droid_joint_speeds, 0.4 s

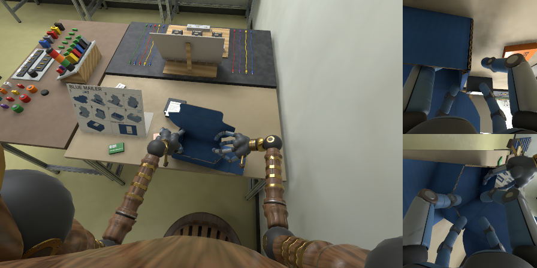R joints -19 1 21 85 57 -85 -50, 557 -13 96, 7 84 -54, 70 34 63, 64, tips 0 -38 176, 45 0 179, 0 45 179, -30 6 172. L joints -30 -18 24 105 3 -52 -33, 585 248 60, 61 -3 -79, -58 67 -47, 76, tips 0 47 179, 46 2 178, 1 -48 179, -47 0 179. Torso joints 572. Base. Camera 98 11 1020, 49 8 -87, 16 -99 0

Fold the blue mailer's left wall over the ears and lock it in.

[0.00, 0.00, 0.00, 0.00, 0.00, 0.00, 0.00, 0.63, 0.000, 0.000, 0.000, 0.000, 0.000, 0.000, 0.000, 0.000, 0.000, 0.000, 0.000, 0.000, 0.12, -0.03, -0.23, 0.10, -0.32, -0.05, 0.59, 0.62, 0.000, 0.000, 0.000, 0.003, -0.004, 0.001, -0.001, 0.003, -0.003, 0.000, 0.000, 0.000, 0.000, 0.000, 0.000, 0.000]
